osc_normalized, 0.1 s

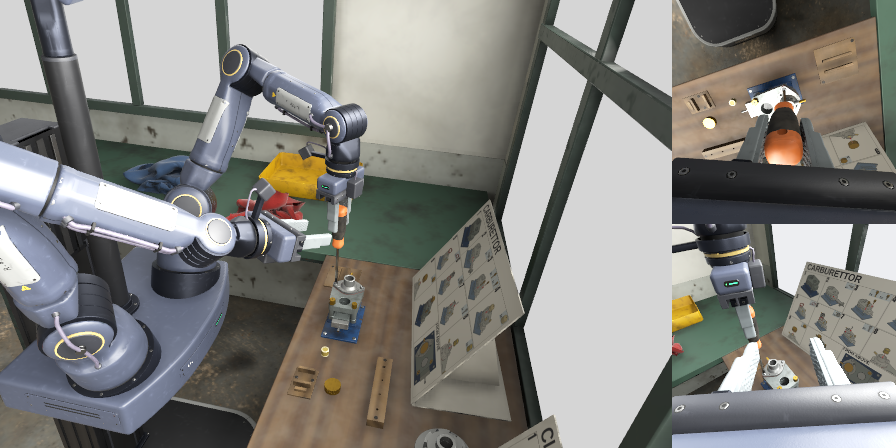R 400 22 313, 55 78 -30, 82 -57 0, 54. L 421 178 252, 0 1 -100, 40 92 1, 33. Base. Camera 564 -691 757, -14 85 -50, 98 20 5

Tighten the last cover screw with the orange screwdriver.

[0.000, 0.000, 0.000, 0.000, 0.000, 0.000, 0.01, 0.000, 0.000, 0.000, -0.003, 0.009, -0.368, 1.00, 0.000, 0.000, 0.000]
